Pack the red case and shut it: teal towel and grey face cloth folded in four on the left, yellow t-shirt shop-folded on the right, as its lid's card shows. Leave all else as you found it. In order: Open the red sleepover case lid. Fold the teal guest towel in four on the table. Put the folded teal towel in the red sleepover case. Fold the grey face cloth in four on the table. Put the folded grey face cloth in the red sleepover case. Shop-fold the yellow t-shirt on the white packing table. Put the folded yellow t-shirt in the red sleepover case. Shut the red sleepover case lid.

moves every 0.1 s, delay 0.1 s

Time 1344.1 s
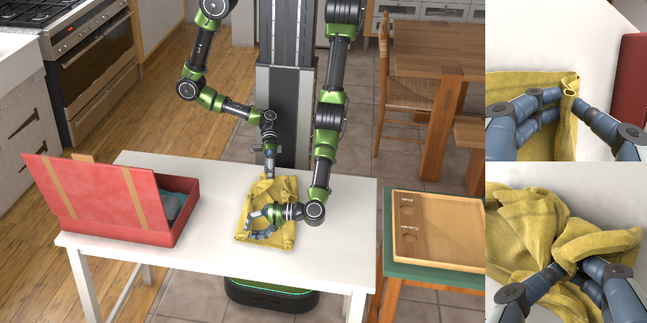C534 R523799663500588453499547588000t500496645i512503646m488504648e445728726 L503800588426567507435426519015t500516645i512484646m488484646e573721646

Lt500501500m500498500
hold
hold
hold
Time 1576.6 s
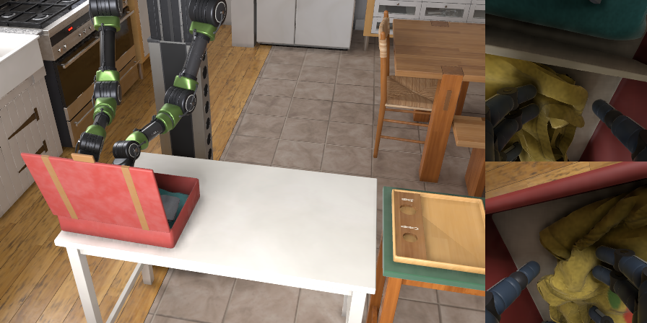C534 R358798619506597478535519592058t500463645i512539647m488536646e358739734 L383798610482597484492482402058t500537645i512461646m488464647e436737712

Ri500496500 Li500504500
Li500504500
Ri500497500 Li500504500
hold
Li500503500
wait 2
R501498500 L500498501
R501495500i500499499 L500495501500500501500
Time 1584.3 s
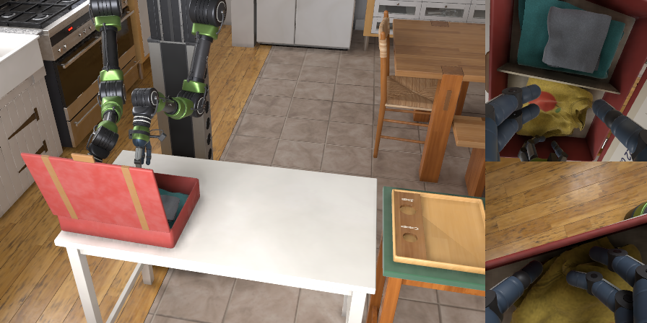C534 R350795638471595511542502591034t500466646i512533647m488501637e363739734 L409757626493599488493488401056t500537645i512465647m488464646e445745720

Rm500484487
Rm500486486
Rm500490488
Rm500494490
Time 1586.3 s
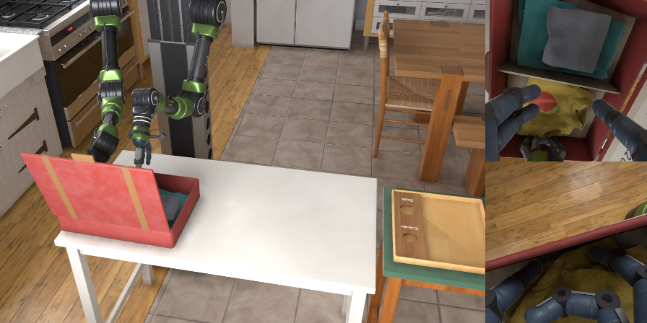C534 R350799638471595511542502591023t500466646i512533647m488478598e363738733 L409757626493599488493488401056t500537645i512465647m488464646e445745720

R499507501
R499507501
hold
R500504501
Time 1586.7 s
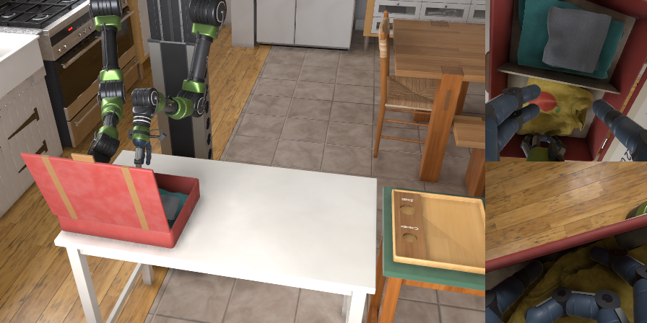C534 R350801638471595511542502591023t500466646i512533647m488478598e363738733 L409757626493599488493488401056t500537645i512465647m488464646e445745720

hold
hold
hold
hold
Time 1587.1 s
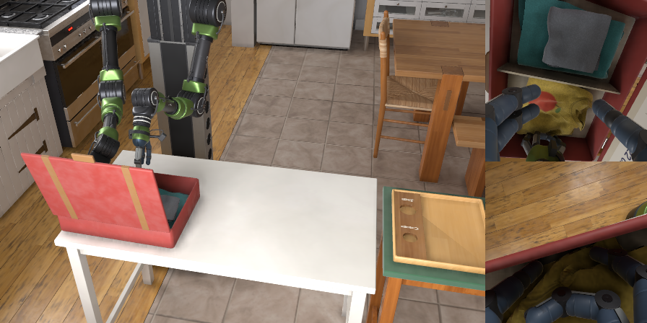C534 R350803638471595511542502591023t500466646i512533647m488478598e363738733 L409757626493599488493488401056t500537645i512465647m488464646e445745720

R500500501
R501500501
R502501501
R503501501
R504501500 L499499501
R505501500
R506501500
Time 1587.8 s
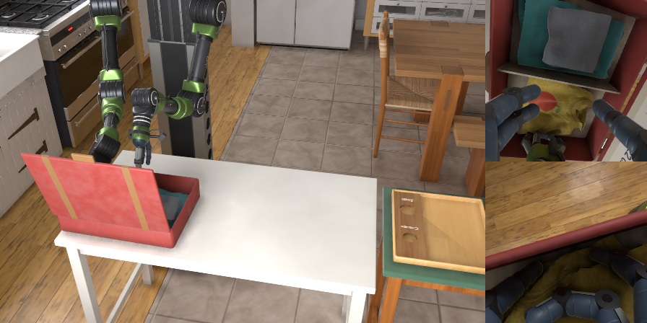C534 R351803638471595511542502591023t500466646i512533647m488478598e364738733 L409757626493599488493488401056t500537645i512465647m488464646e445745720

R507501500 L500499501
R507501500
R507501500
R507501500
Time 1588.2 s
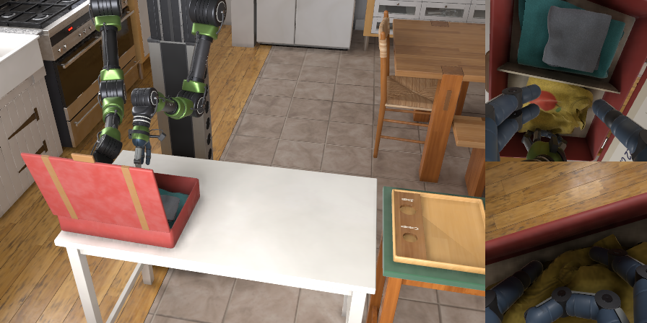C534 R353803637471595511542502591023t500466646i512533647m488478598e364737732 L408756626493599488493488401056t500537645i512465647m488464646e444745720

R507501500
R507501500
R506501500
R506501500
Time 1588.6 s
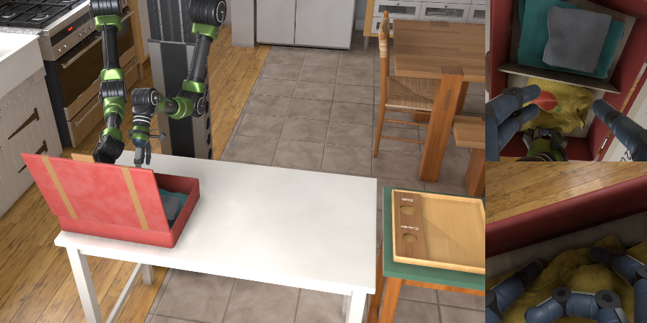C534 R354803637471595511542503591023t500466646i512533647m488478598e365737731 L409756626493599488493488401056t500537645i512465647m488464646e445745720

R507500500
R507500500
R506500500
R505500500
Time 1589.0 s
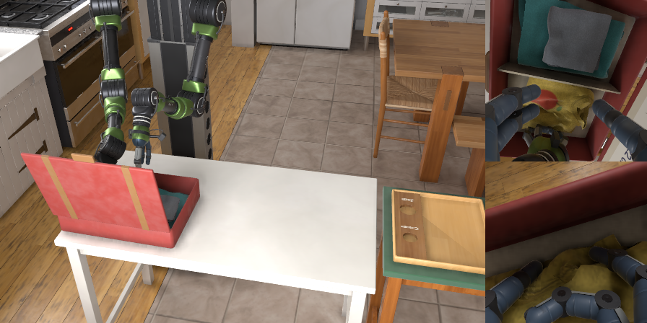C534 R356803636471595511542502591023t500466646i512533647m488478598e366736731 L409757626493599488493488401056t500537645i512465647m488464646e445745720

hold
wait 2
R501500501
hold
hold
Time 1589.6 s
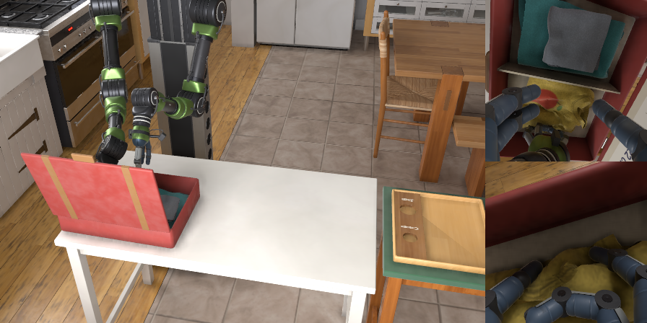C534 R357803636471595511542502591023t500466646i512533647m488478598e367735730 L409756626493599488493488401056t500537645i512465647m488464646e445745720

R500499501t500497500i500503500m500538543
R500496501i500504500m500551548
R500493501t500496500i500504500m500548536
R500489501i500503500m500537513
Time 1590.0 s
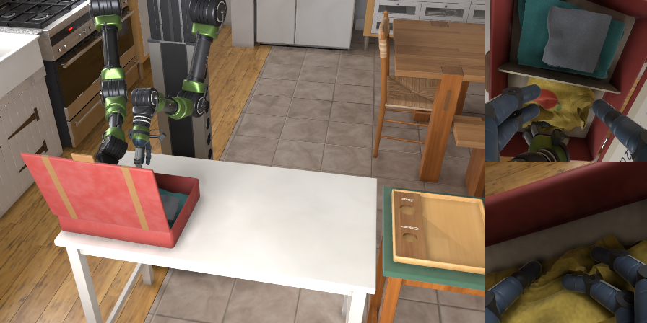C534 R357802636471595511542502591042t500464646i512535647m488511639e367735730 L409757626493599488493488401056t500537645i512465647m488464646e445745720

R500487502t500499500m500529506
R499484503i500499500m500524503
R499481502499499499500t500501500m500517501
R498480502499499498500i500499500m500505500
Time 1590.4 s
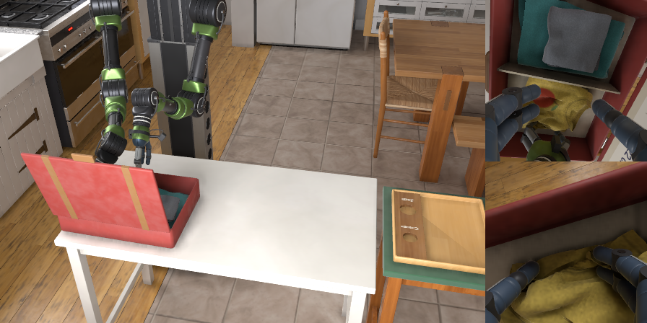C534 R358799636471595511542502591061t500462646i512537647m488543648e367736731 L409757626493599488493488401056t500537645i512465647m488464646e445745720

R497479503499499497500t500509498i500494499m500489498
R497479503498499497500t500519496i500486498m500477497
R497480504498499497500t500498500i500501500m500498499
R497480504498499497500t500500501i500499500m500499500
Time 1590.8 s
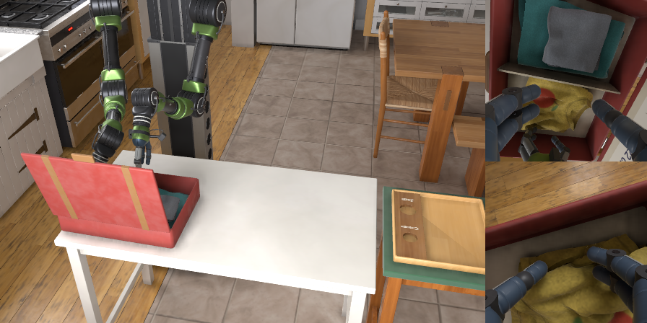C534 R357793636474596509541502591039t500474643i512528646m488532646e366738733 L409757626493599488493488401056t500537645i512465647m488464646e445745720

R497479503497499496500t500489502i500507501m500504501
R498479503497499496500
R498480503497499496500
R499480504497499497500i500502500
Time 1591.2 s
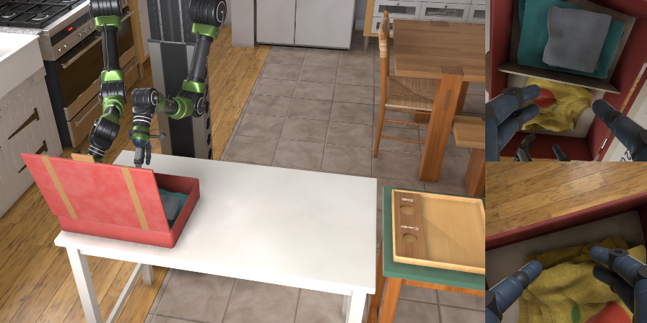C534 R356787637477597506540504592054t500464645i512534647m488536647e364740735 L409757626493599488493488401056t500537645i512465647m488464646e445745720

R500480504497498497500
R501480505497498497500
R502480505497498496500
R502480505497498496500
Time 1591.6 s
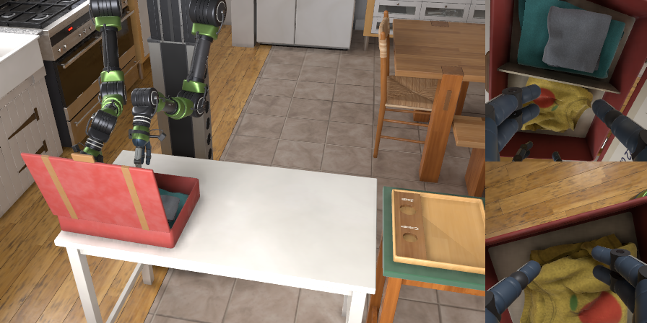C534 R356781638480598503538505592056t500463646i512536647m488536647e363741737 L409757626493599488493488401056t500537645i512465647m488464646e445745720

R503480506497499496500
R503480506497498497500
R504480507497498497500
R504481507496498497500
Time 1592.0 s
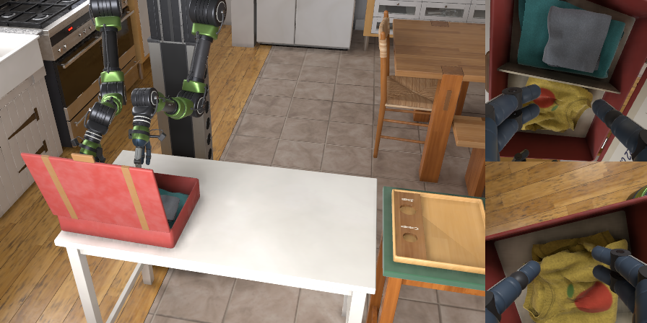C534 R357775639484599499537507593056t500463646i512536647m488536647e363742739 L409757626493599488493488401056t500537645i512465647m488464646e445745720

R504481507496498496500
R504482507496498496500
R504483507496498497500
R504486506497499497500
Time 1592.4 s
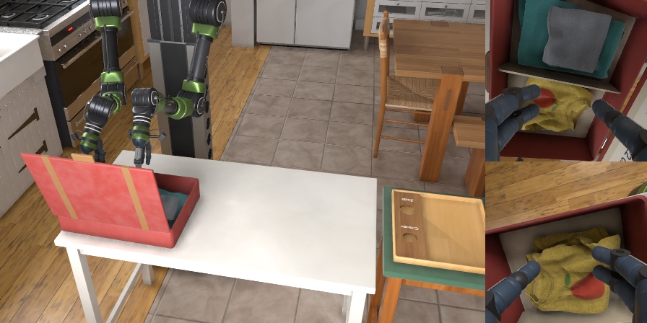C534 R359769641488599495535509593056t500463646i512536647m488536647e362744741 L409757626493599488493488401056t500537645i512465647m488464646e445745720

R504489505498499498500
R503491504498499498500
R502494503
hold
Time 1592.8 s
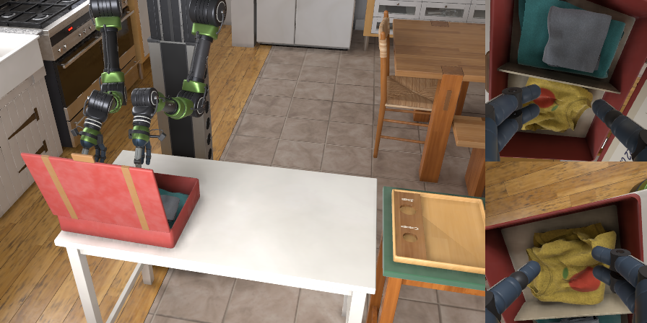C534 R360766642491599492534511593056t500463646i512536647m488536647e362745743 L409757626493599488493488401056t500537645i512465647m488464646e445745720

hold
hold
R500504501501500500500
R500509500501499500500
R500518500502498499500
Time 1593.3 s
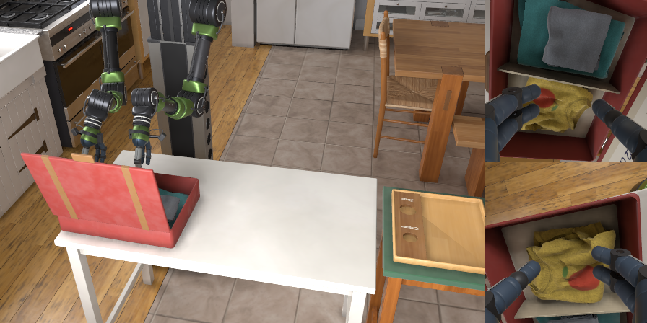C534 R360766642491599492534511593056t500463646i512536647m488536647e362745743 L409757626493599488493488401056t500537645i512465647m488464646e445745720

R500525499503496498500
R500531499503496498500
R500534499504496498500
R501535500
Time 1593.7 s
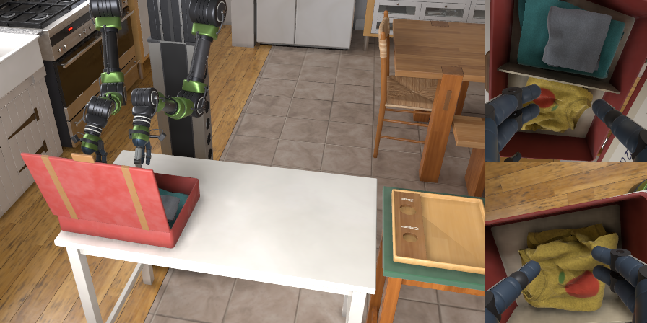C534 R360775642493600495531507595056t500463646i512536647m488536647e361745744 L409757626493599488493488401056t500537645i512465647m488464646e445745720

R501535500503498499500
R501535501503498499500
R501535501503499499500
R501535501503500499500
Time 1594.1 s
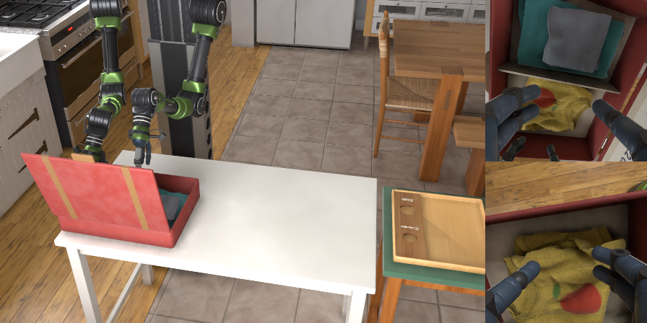C534 R360786641494600499529503596056t500463646i512536647m488536647e361746744 L409757626493599488493488401056t500537645i512465647m488464646e445745720

R501534501502500499500
R501529501502500499500
R500522501
R500513501
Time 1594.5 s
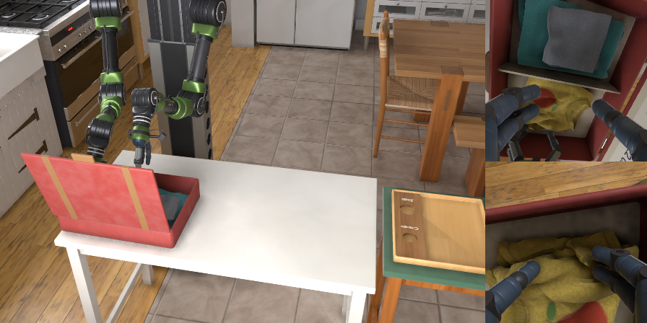C534 R361795641495600501529501596056t500463646i512536647m488536647e361745744 L409757626493599488493488401056t500537645i512465647m488464646e445745720

hold
R500502501500500500500
hold
hold
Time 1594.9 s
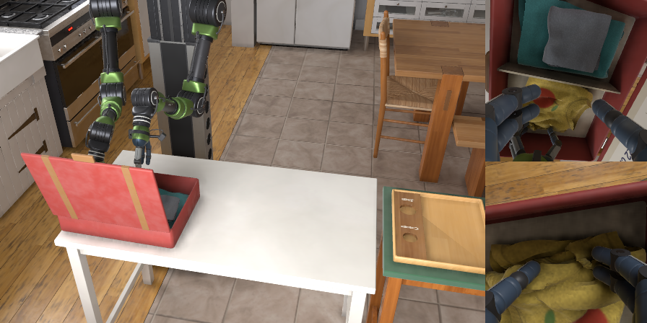C534 R361797641495600501529500596056t500463646i512536647m488536647e361745744 L409757626493599488493488401056t500537645i512465647m488464646e445745720

hold
R500500501
R500501501
R500503501
R500504501
R500506501
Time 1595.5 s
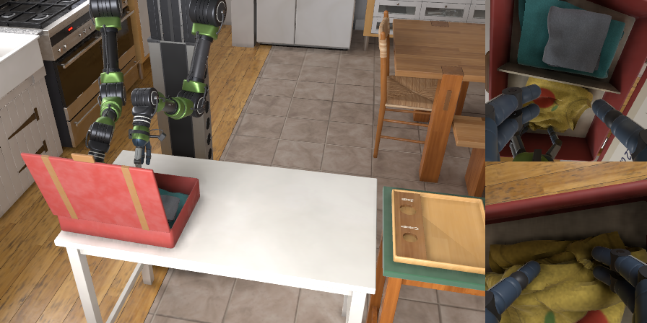C534 R361798641495600501529500596056t500463646i512536647m488536647e361745744 L409757626493599488493488401056t500537645i512465647m488464646e445745720

R500506501
R500507501
R500507500
R500507500
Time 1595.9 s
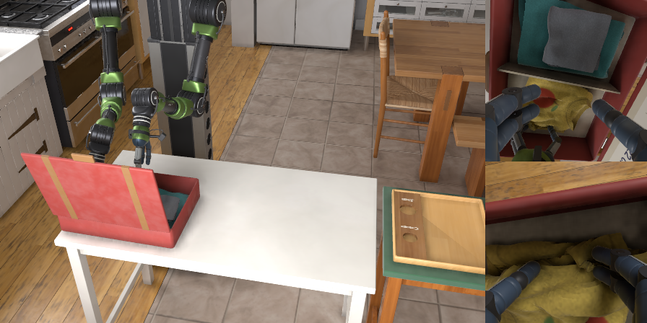C534 R361800641495600502529500596056t500463646i512536647m488536647e361745744 L409756626493599488493488401056t500537645i512465647m488464646e445745720

R500506501m500499500
R500499501
hold
R500498501
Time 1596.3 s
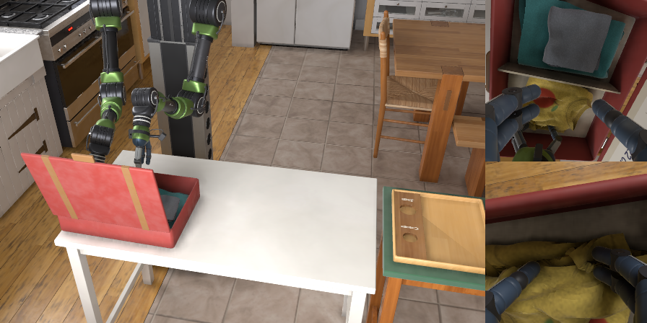C534 R361800641495600502529500596056t500463646i512536647m488537646e361745743 L409756627493599488493488401056t500537645i512465647m488464646e445745720

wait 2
Rm500498501
hold
R500500500
R500501499
R500501498
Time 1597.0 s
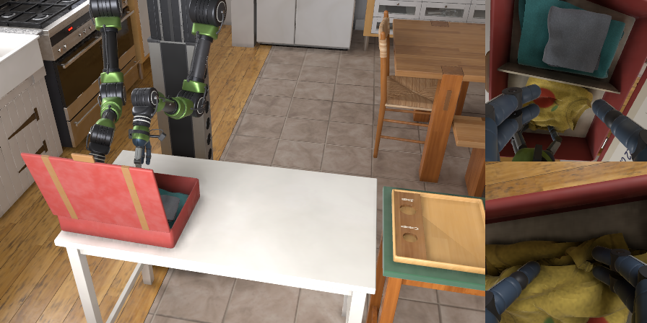C534 R361800641495600502529500596056t500463646i512536647m488536647e361745744 L409756627493599488493488401056t500537645i512465647m488464646e445745720

R499502497499500501500
R499502496m500498500
R499502495
R499501494
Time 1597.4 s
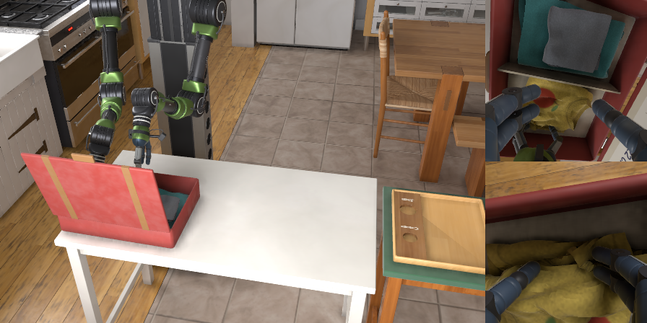C534 R361800640495600502529500596056t500463646i512536647m488537647e361745743 L409756627493599488493488401056t500537645i512465647m488464646e445745720

R499501493
R498501493m500496499
R498501494
R498501494m500495499
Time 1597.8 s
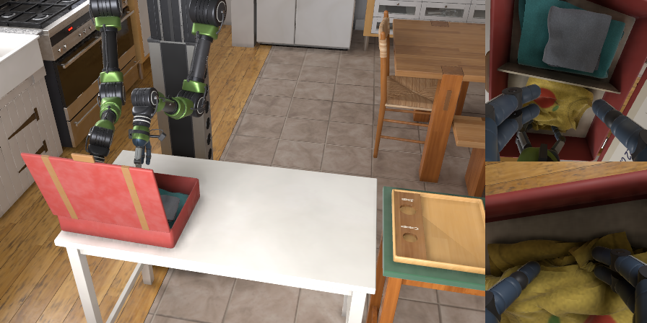C534 R360800638495600502529500596057t500463646i512536647m488538647e361744741 L409756626493599488493488401056t500537645i512465647m488464646e445745720

R498501494
R498501493m500496500
R498500493
R498501494m500496501
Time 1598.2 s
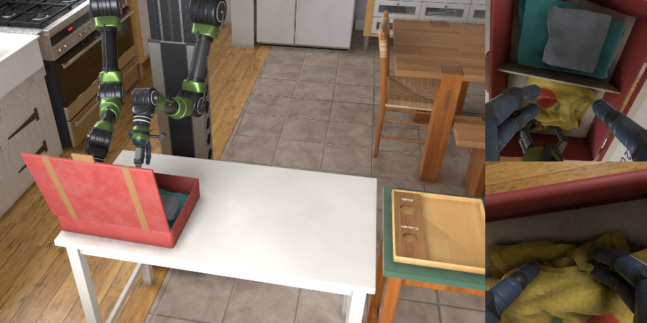C534 R360800636495600501528500596056t500463646i512536647m488536646e361742738 L409756626493599488493488401056t500537645i512465647m488464646e445745720

R499500494
R499500494
R499501495
R498501496
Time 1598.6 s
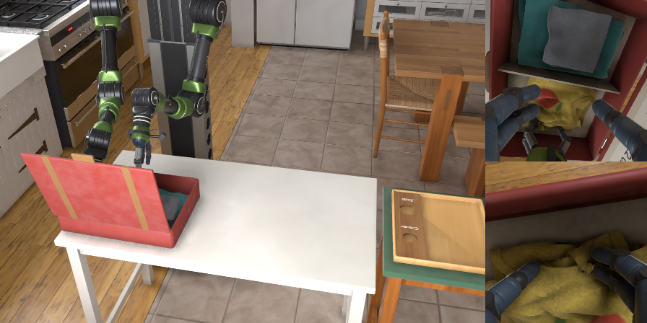C534 R360800634495600502529500596056t500463646i512536647m488536647e361741736 L409756627493599488493488401056t500537645i512465647m488464646e445745720

hold
hold
hold
hold
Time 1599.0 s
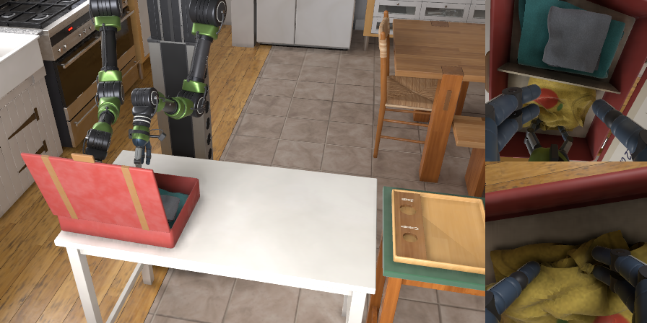C534 R359800633495600501529500596056t500463646i512536647m488536647e361740736 L409756627493599488493488401056t500537645i512465647m488464646e445745720

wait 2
R499499500
R499496500
R499492500
R499487500499500500500
R499482501
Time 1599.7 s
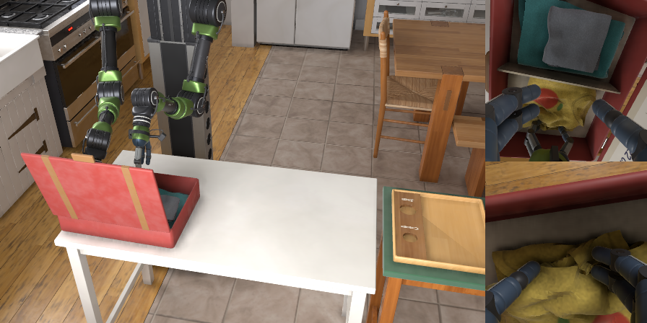C534 R359799633495600501529500596055t500463646i512536647m488534647e361740736 L409757626493599488493488401056t500537645i512465647m488464646e445745720

R499478501m500499500
R498476502m500502500
R498475502499500500500m500503500
R498474502
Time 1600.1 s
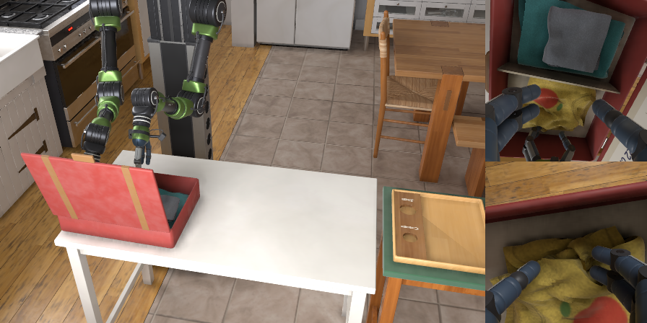C534 R359793633495600501529501596054t500463646i512536647m488533647e361741736 L409756626493599488493488401056t500537645i512465647m488464646e445745720

R499474503498501500500
R499474503
R499474503498501501500
R499474503498501501500
